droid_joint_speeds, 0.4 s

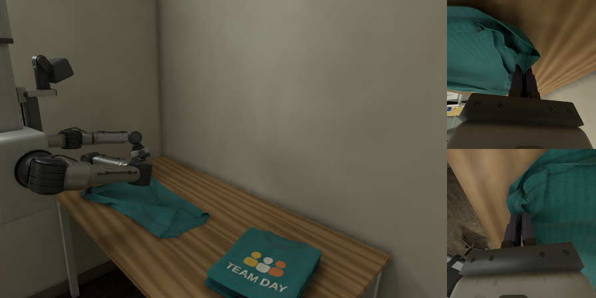R joints 74 2 -93 101 78 -75 20, 355 153 33, -11 23 -97, 97 -17 -15, 7. L joints 80 20 -84 50 103 -75 -84, 694 130 72, 0 -40 -92, 94 -32 14, 4. Torso joints 209. Base. Camera -346 -1194 690, 77 57 -29, 60 -80 3

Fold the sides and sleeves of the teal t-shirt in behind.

[0.10, -0.04, 0.05, 0.03, 0.10, -0.09, -0.16, 0.70, -0.07, -0.01, 0.12, -0.13, 0.12, -0.01, -0.15, 0.96, 0.000, 0.000, 0.000, 0.000]
